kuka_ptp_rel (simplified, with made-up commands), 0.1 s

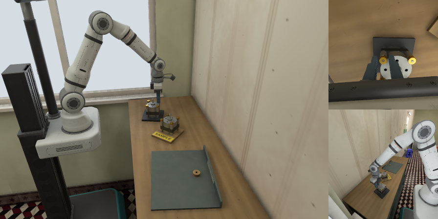R joints -11 23 113 0 43 -156, 528 91 99, 1 0 -100, -23 -97 -1, 23. Torso joints 538. Camera 237 -1171 735, 22 85 -48, 97 -25 -1

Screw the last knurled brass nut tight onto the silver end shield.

PTP_REL {A1 -0.02, A2 0.25, A3 -0.39, A4 -0.04, A5 0.62, A6 5.87}
GRIP(13.2)
